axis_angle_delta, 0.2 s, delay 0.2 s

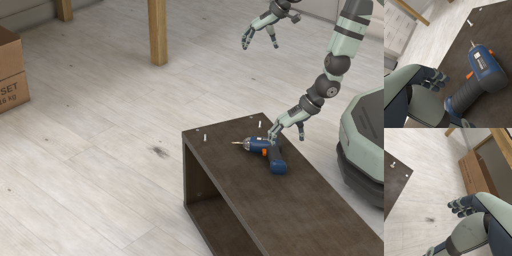R 561 -12 536, 0 0 -100, 100 0 0, 81, tips 13 -10 103, 18 89 104, 3 90 105, -11 90 102. L 511 312 399, 1 1 -100, -99 -12 -1, 75, tips 13 5 104, 18 -83 105, 3 -83 105, -10 -84 102. Camera 785 1824 1456, 0 -83 -56, -100 1 -1

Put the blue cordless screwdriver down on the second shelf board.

right position: 0.0 0.0 0.0; rotation: 0.40 -0.05 -0.91 0.1
left position: 0.5 -0.3 -0.4; rotation: -0.06 0.11 -0.99 1.5; gripper: 7.5; thumb: 0.0 0.0 0.0; index: 0.0 0.0 0.0; middle: 0.0 0.0 0.0; ring: 0.0 0.0 0.0
